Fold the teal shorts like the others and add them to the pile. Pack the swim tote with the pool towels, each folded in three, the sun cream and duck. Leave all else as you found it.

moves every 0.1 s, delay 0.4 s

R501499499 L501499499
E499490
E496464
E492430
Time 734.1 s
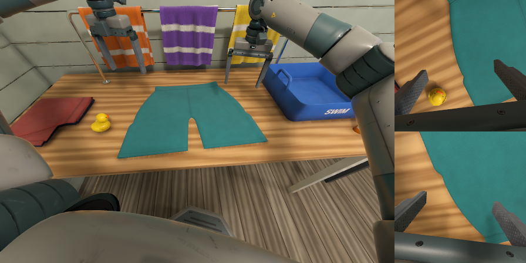C552 R551590386500600500403500524128e600541319 L430573384500600500597500476128e374520321 E514551

E489400
E487386
E487391
E490417
hold
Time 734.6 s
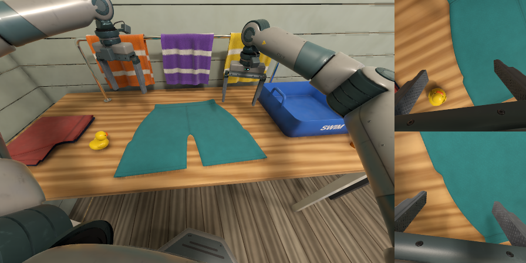C540 R548594386500600500402500522128e598546320 L426577381500600500598500478128e372524317 E513539

hold
hold
hold
hold
hold
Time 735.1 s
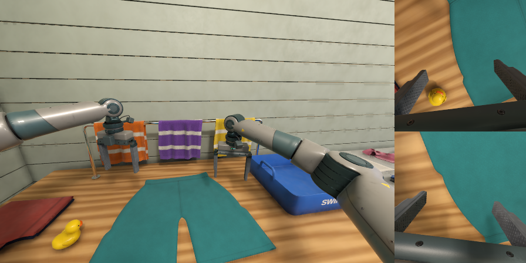C516 R541603388500600500402500517128e594554323 L419586377500600500598500483128e368533310 E510516

hold
E507503
E529512
E562527
E596542
R500499498 E620554
E628557
L500498498 E619553
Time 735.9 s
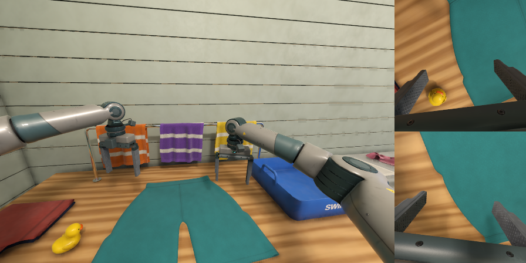C517 R549603385500600500403500523128e599554318 L427586381500600500597500477128e372532317 E513516

E592541
hold
hold
hold
hold
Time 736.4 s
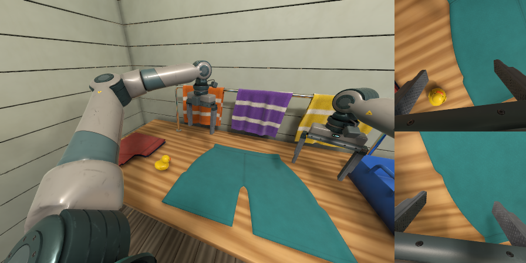C532 R628597332500600500432500573128e632548249 L525580397500600500568500427128e444527374 E547531

hold
hold
hold
E498500
E484500
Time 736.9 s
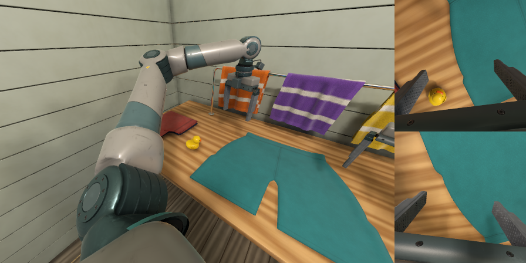C536 R641596314500600500442500582128e633547231 L547579392500600500558500418128e464525381 E555535

E459500
E428500
E397500
E370500
E349500
E336500
E331500
E334500
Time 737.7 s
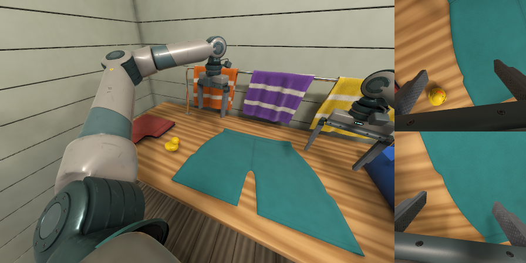C536 R609596352500600500421500561128e627547270 L497579398500600500579500439128e420525363 E538535

E345500
L501499499 E364500
E389500
E420500
hold
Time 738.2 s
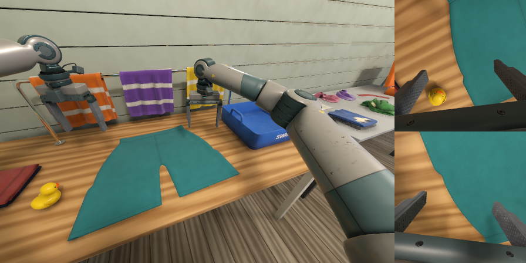C536 R481596391500600500402500481128e554547350 L371579338500600500598500519128e348525257 E489535

hold
hold
hold
hold
hold
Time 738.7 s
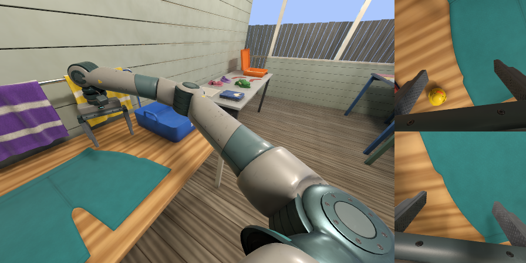C536 R407596362500600500422500437128e490547361 L335579264500600500577500563128e353525181 E461535

hold
E502501
E520504
E550511
E586519
E615526
E628529
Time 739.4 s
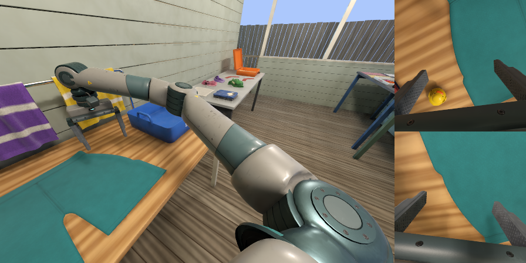C536 R407596362500600500422500437128e490547361 L335579264500600500577500563128e353525181 E461535

E624527
E601522
E566514
hold
hold
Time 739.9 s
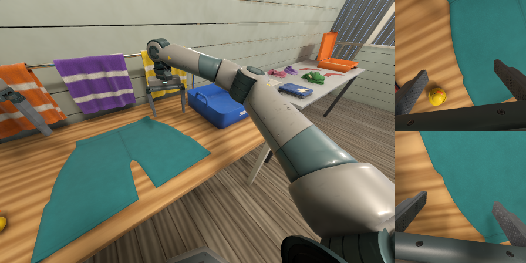C543 R489593392500600500401500486128e559544348 L377576344500600500599500515128e349523265 E492542

hold
hold
hold
hold
hold
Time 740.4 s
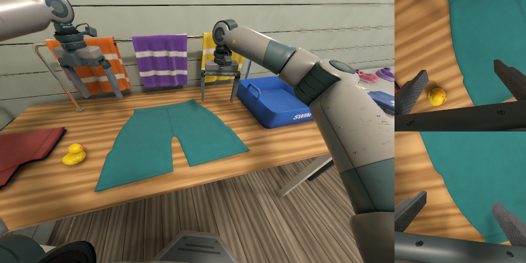C546 R526592391500600500400500508128e585543332 L406575370500600500600500492128e361522299 E505545

B502496507
B507488519
B513477535
B518468548
B522461559
B526456568
B529453574
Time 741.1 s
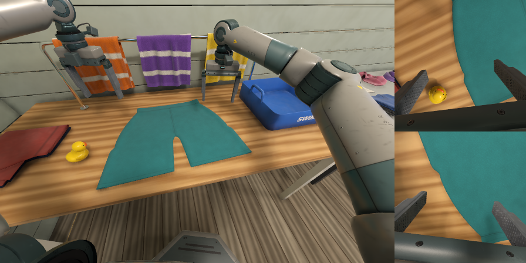C546 R527592392500600500400500508128e586544333 L407575370500600500600500492128e362522300 E505545

B530451577
B529452576
B527455571
B524460563
B520467552
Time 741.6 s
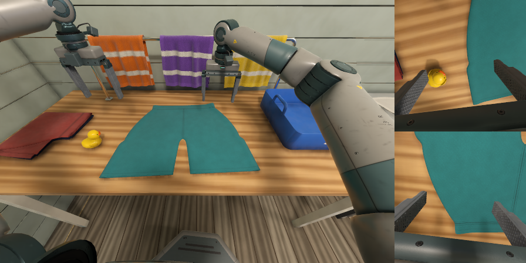C546 R526592392500600500400500509128e585544333 L406575370500600500600500492128e361522299 E505545

B514475540
B509484525
B503493511
hold
hold
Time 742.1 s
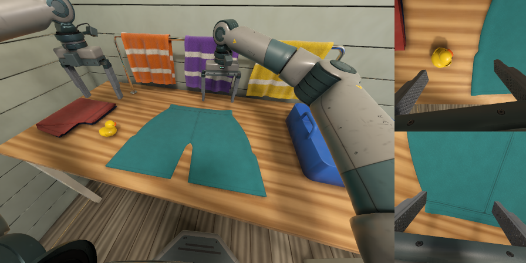C546 R526592391500600500400500508128e584543332 L406575370500600500600500492128e360522299 E505545

hold
hold
hold
hold
hold
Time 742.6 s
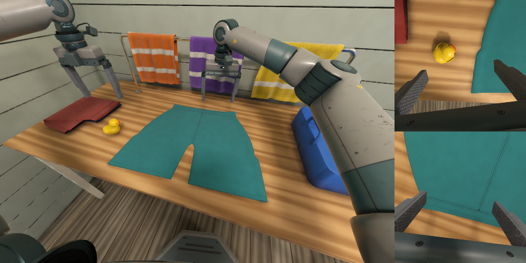C546 R526592391500600500400500508128e585543333 L406575370500600500600500492128e361522299 E505545

hold
R503500499 L510499495
R506501500501501500493e503498499 L521500490500501500493
R510503500e505498499 L536502483
R512503500501501500495 L546503478500501500495
R513504500501501500500 L552504475500501500500
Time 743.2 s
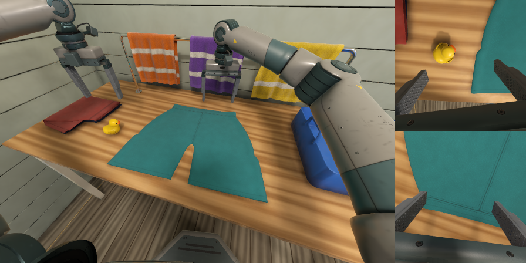C546 R526592391500600500400500509128e585543332 L406575370500600500600500492128e361522299 E505545

R513504501501502500495 L554504474500502500495e515490513
R513505501501502500500 L554505474e517488514
R512505501501502500495 L554506473500502499495e520488515
R512505501502501500500 L554507473e522489517
R512505502502501500495 L554508474500502499495
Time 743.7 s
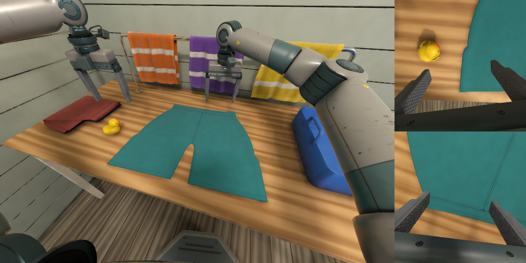C546 R530594392500600501400500510111e589543331 L422577363500600500600500490111e365519302 E505545

R512505502502501500500 L554508474
R511506501501502500495 L554509474499502500495
R511506501501502500500 L553509474
R510506501501502500495 L553509475500502500495e536488522
R510506502 L553510475e538488521
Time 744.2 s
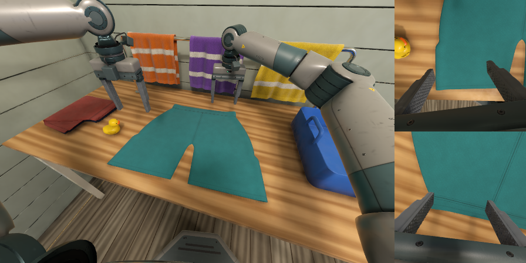C546 R535596393501600503401500512101e593545330 L445580352500600500599500488101e374514309 E505545

R509506501502501500495 L553510474500502499495e540488520
R509506501502501500500 L552510474e542490521
R509506501502502500495 L552511474500502499495e545492521
R509506502 L552511475e548493521
R508507502501502500496 L552512475500502499495e550495519
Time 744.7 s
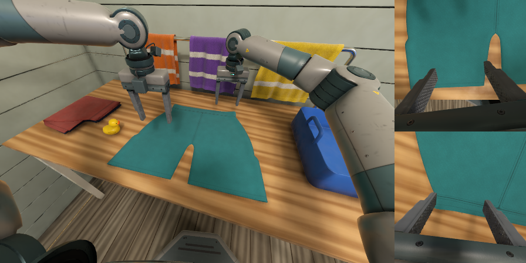C546 R539599394501600504401500515086e596546330 L468584342499600500599501486086e389508318 E505545

R507507502 L551512475e552495517
R507507502501501500495 L551513475499501499496
R506506502501501499500 L551513475500501499500
R507507502501501499496 L551514475500502499496
R506508502501502500500 L551516475
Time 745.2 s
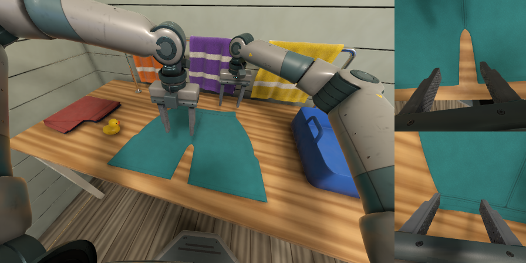C546 R542602395501600507401500517077e599549329 L490590331499600500599501483076e410504326 E505545

R506508502501502500496 L551517475500502500496e559503509
R505508502 L551518476e560504506
R505508502501501500496 L550518476500501500495e559506504
R505508502501501500500 L549520475500501499500e557510502
R505508502501501500495 L549520475500501499496e556512500
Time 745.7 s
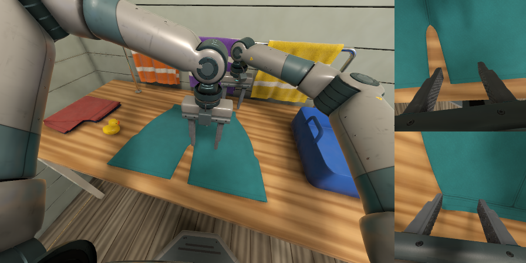C546 R545606397501600508402500519064e600550328 L512596321500600500598500481064e434504331 E505545

R504508502501501499500 L549521475500502499500e556514498
R504508502501502499497 L549521476500502499497e555515496
R503508502 L546520478
R502508502501501500500 L541519480500501499500
R501506501501501500500 L533515484
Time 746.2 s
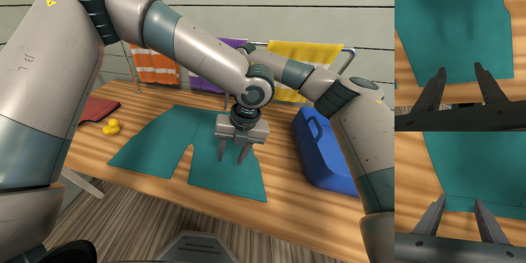C546 R547610398502600509402500521055e601552328 L533605311499600500598501480055e460506331 E505545

R500504500 L524511487
L514506492
hold
hold
hold
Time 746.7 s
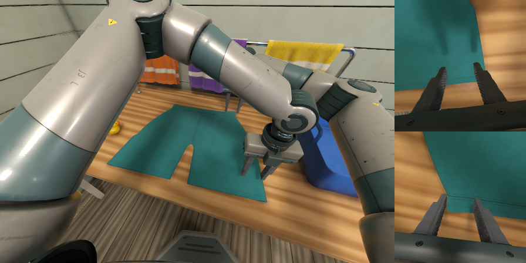C546 R549614399502600510403500522052e602554328 L551613303499600500597501478052e479512328 E505545

hold
hold
L498498499
R499498498 L498498498
hold
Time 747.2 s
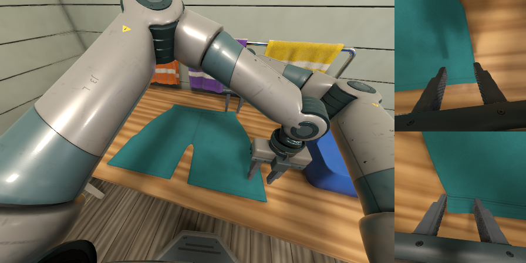C546 R549614399502599510403500523052e602554328 L554614302500600500597500478052e481513328 E505545

hold
R499498499 L499499499
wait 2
R498505499 L498505499
R498511498499500500500 L498511499500501500500
R497517498 L498517499
R497518498498500501500 L498518500
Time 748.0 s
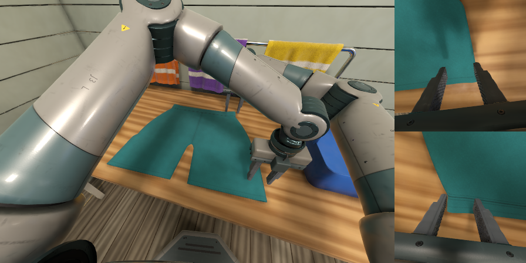C546 R549614399502599510403500523052e602554328 L554614301500600500597500478052e481513328 E505545

R497518498 L498518499
R498516498498500501500 L498516499
R498511498499500500500 L498511499
hold
hold
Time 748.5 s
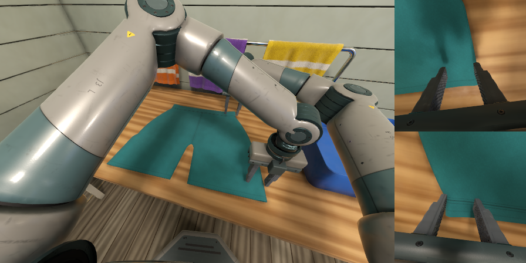C546 R548619399502600508403500523052e601558328 L553620301500600500597500477052e482516329 E505545

hold
hold
R499500499 L499500499
R499501500 L499501499
R499502500 L499503499
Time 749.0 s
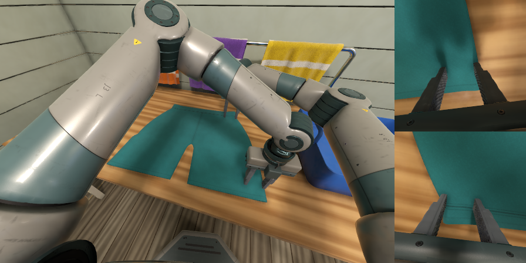C546 R548623398501600507403500523052e601560328 L553623301500600500597500477052e483518330 E505545

R499503500 L499503499
R500503499 L499503499
R500503499500500500492 L499502499500500500492
hold
R499500499
R499500499 L499501499
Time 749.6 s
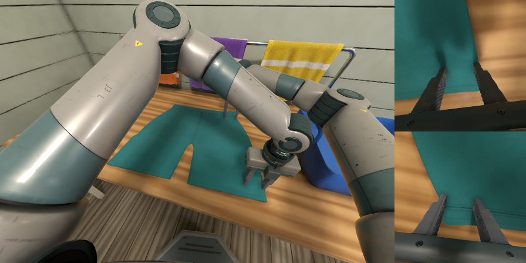C546 R548625399501600507403500523052e601560328 L553625301500600500597500477052e483519330 E505545

R499501499500500500492 L499501499500500499493
R499502499
R499503500 L499501499
R499503500 L499501499
R499503499500500500493 L500502499500500500492
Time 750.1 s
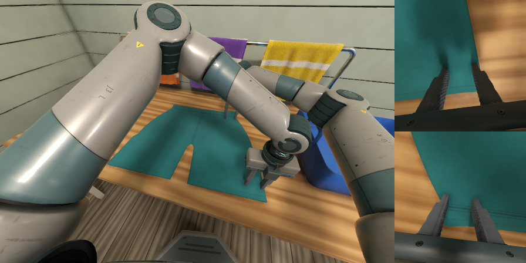C546 R548626399501600507403500523036e601561328 L553625301500600500597500477037e483519330 E505545

L500502500
hold
L499502500
R500502499500500500492 L499502500500500500492
hold
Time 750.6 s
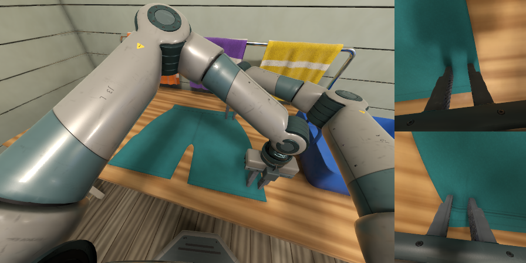C546 R548626399501600507403500523029e601561328 L553626301500600500597500477029e483520331 E505545

R500503499500500500492 L499502500500500500492
hold
R500502499500500499494 L499502499500500500494
hold
L499502499500500500495
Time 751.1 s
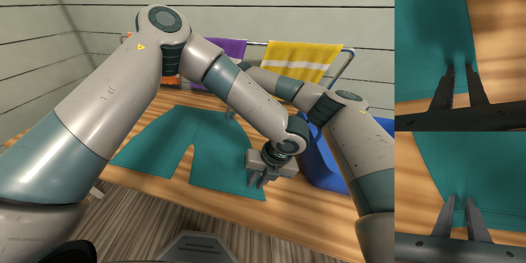C546 R548626399501600507403499523014e601561329 L553626302500600500597500477014e483520331 E505545

R500503499500500500500
hold
R500502499
hold
hold
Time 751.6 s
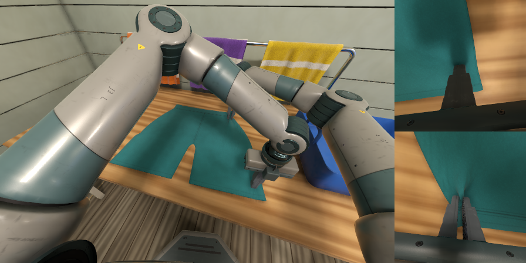C546 R548626399501600507403500523009e601561329 L553626302500600500597500477000e484520331 E505545

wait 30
R500503500
hold
R500502499
hold
L499503499
hold
L499502499
hold
hold
hold
hold
hold
hold
hold
hold
hold
hold
hold
L499493499
L499487499500500500540
L495486496500500500540
L490489492500500500540
L487495489500500500538
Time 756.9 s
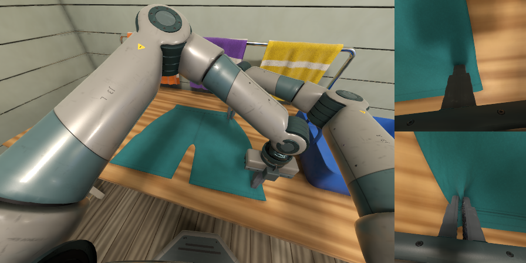C546 R548626399501600507403499523009e601561328 L553626302500600500597500477000e483520331 E505545

L487498489
R500503499 L491501492
L495503496
L498507498
L499509499
